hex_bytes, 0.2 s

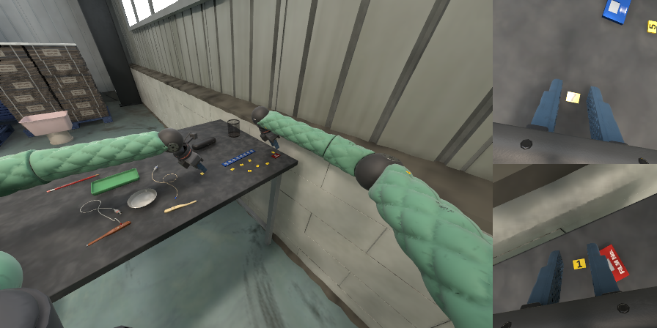R 160 439 808, 44 87 22, 45 0 -89, 29. L -208 452 612, 31 87 38, 78 -1 -63, 29. Camera 484, 0 57 82, 100 0 0

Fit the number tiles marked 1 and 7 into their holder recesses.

7A37F386A7D17C5867BD47FA7FE7F9800800800BBC
